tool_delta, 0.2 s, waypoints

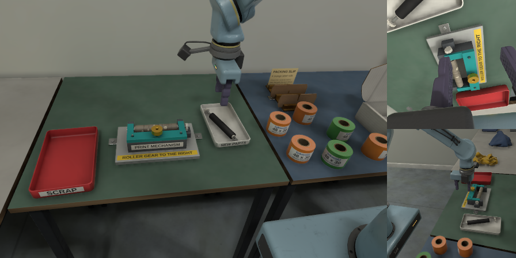R 86 327 555, 0 100 -1, 13 -1 -99, 50. Camera 510, 4 64 77, 100 -7 0

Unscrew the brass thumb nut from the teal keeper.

R458502508500500526500
